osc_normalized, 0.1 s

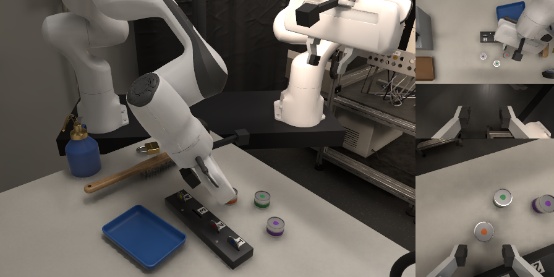R 603 9 59, -14 51 -85, 96 26 0, 47. L 637 183 336, 15 -21 -97, -82 -57 0, 39. Camera 1228 -63 542, -86 6 -51, 7 100 0

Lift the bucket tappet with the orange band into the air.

[-0.005, 0.020, -0.063, 0.000, 0.000, 0.000, -0.17, 0.000, 0.000, 0.000, 0.000, 0.000, 0.000, 0.03]
